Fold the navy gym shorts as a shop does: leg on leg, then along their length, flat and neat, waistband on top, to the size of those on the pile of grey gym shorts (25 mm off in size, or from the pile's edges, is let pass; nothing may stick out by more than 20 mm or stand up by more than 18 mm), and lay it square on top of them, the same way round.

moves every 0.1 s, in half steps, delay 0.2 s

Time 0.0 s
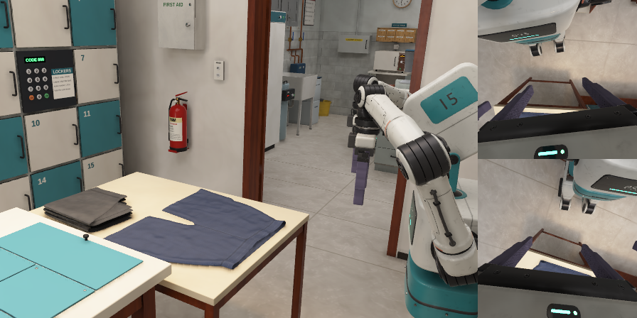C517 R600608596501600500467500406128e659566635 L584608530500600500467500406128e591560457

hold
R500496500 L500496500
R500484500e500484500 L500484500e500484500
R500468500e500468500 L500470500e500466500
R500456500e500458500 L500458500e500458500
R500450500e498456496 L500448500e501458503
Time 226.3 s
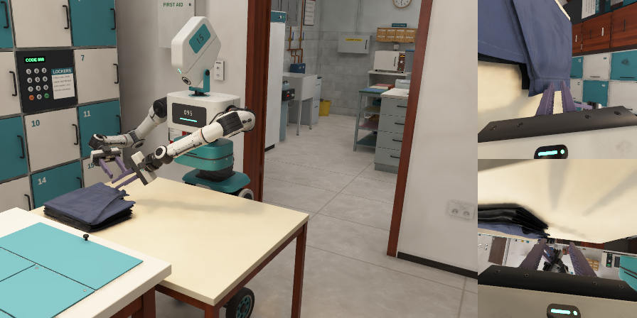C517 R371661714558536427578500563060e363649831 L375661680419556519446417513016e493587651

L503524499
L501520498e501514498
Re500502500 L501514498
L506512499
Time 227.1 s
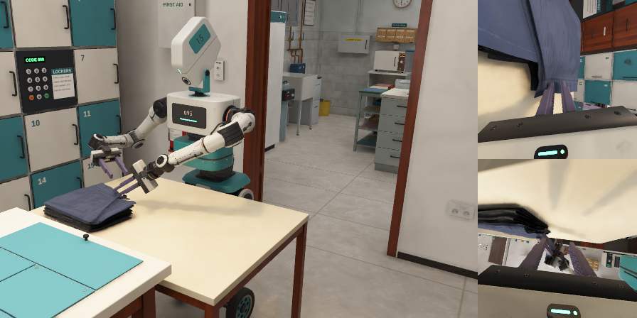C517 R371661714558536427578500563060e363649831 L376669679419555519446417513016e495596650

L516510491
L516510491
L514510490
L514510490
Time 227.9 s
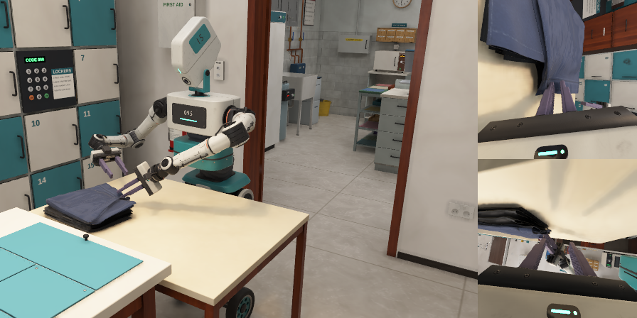C517 R371661714558536427578500563060e363649831 L380670677419555520447416513015e499596649

hold
hold
hold
hold
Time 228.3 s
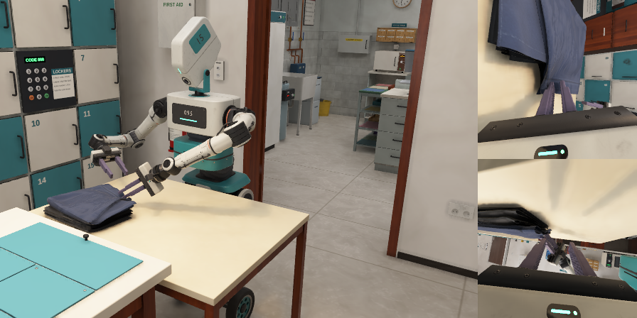C517 R371661714558536427578500563060e363649831 L382670676419555520447416513015e500595649

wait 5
L502508497
L499508497
L497508501
L497508501
L497508501
L494508501
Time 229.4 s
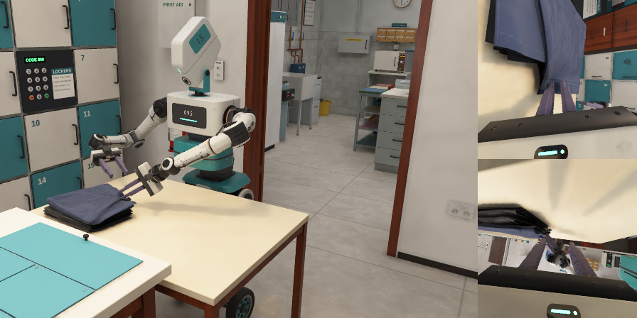C517 R371661714558536427578500563060e363649831 L381670676419555519447416513015e500596649

L494508501
L496506502
L496506502
L495506504
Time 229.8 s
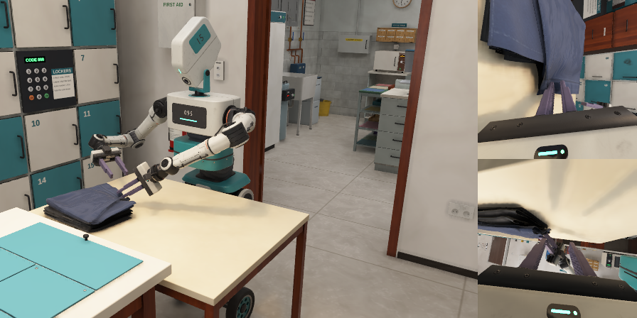C517 R371661714558536427578500563060e363649831 L380670677419555519447417513015e498596649

L493506503
L493506503
L496506502
hold
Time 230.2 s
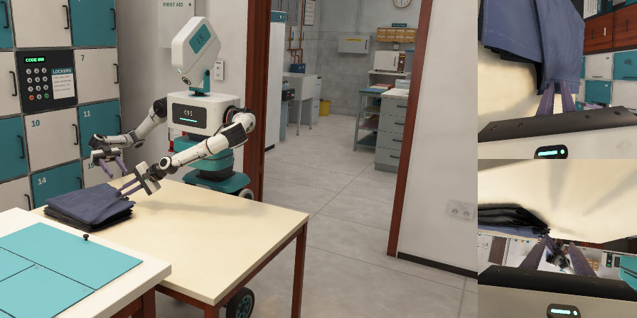C517 R371661714558536427578500563060e363649831 L379670678419555519446417513016e497596649

hold
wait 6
L496506502501498498500
L495506504501494498500
L495506504501494498500
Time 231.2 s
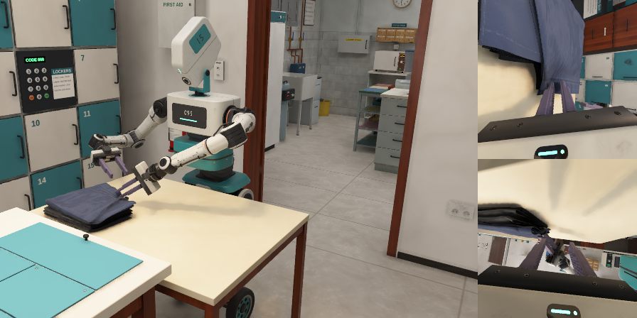C517 R371661714558536427578500563060e363649831 L378670678419555519446417513016e497597649

L493506503501494498500e500518500
L492506504500494500500e499522502
L492506504500494500500e499524502
L492504504501494498500e499522502
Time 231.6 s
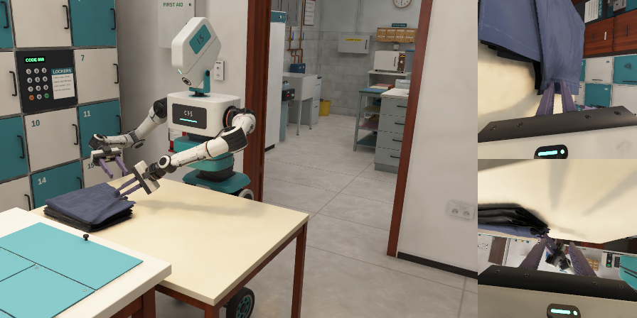C517 R371661714558536427578500563060e363650831 L377670679418556515445417511016e498601649

L491506506501494498500e496522502
L493506507501494498500
L494506505500494500500
L491506506500494500500
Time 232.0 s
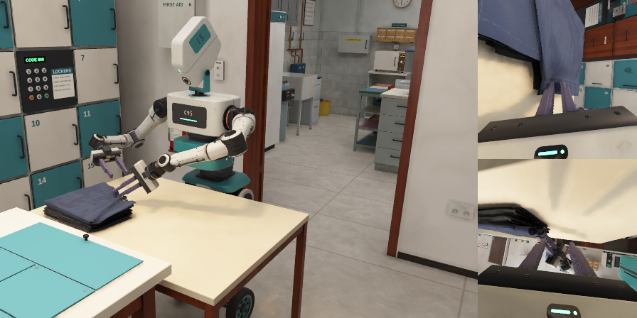C517 R371661714558536427578500563060e363649831 L376670679418556511445417508016e498605649

L491506506503494499500
L491506506503494499500
L492506504500494500500
Le498518503
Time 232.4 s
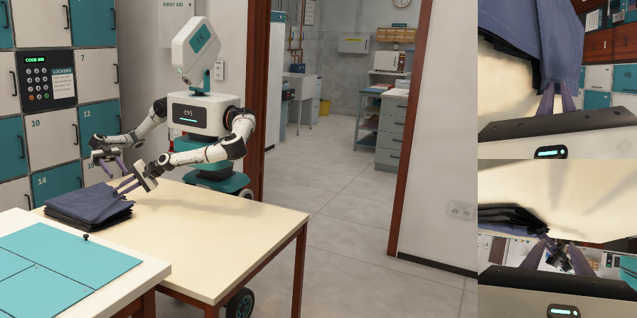C517 R371661714558536427578500563060e363649831 L374670680417556508445417505016e497609650

hold
L498506503
hold
hold
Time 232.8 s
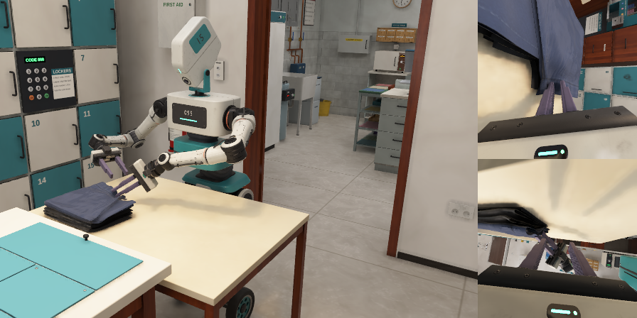C517 R371661714558536427578500563060e363649831 L374669680417555505445417505016e497612650

L495506504503498499500
L493506503501494498500
L492506504501492498500e495528507
L492506504501492498500e496536509
L492508504501490498500
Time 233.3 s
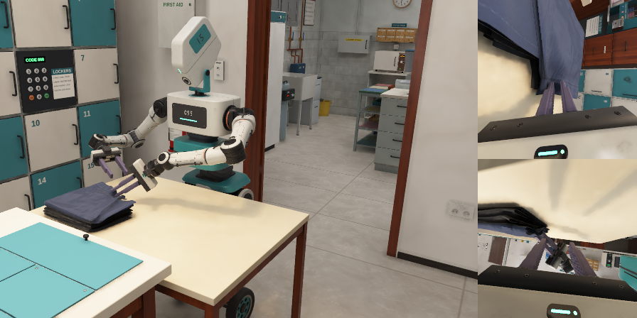C517 R371661714558536427578500563060e363649831 L373669680417556503444417503016e497613651

L492506504502490501500
L492506504502492501500
L493506503501492498500
L493506503501494498500
